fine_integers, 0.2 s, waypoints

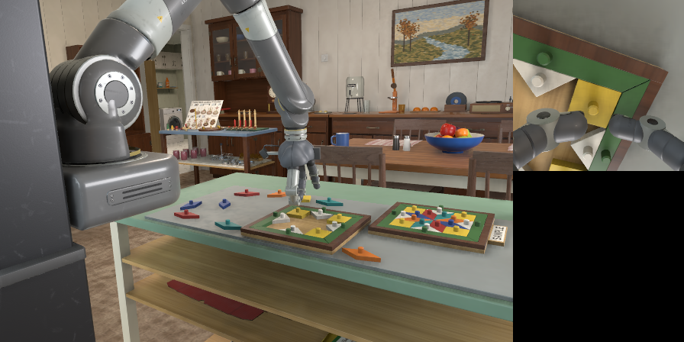R 604 -24 58, 4 1 -100, 93 37 4, 18, tips 0 -22 158, 30 124 157, 0 20 160, -30 124 157. Base. Camera -268 -619 357, 75 64 -19, 64 -77 -4
60416,-2378,5812,17502,25687,461,1848,0,-2226,15812,3034,12430,15726,0,1952,16017,-3034,12407,15706,0,0,0

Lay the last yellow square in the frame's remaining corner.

69455,2933,7009,14768,27400,784,1814,0,-2174,15823,3034,12464,15683,0,1965,16009,-3034,12442,15722,-65,0,2
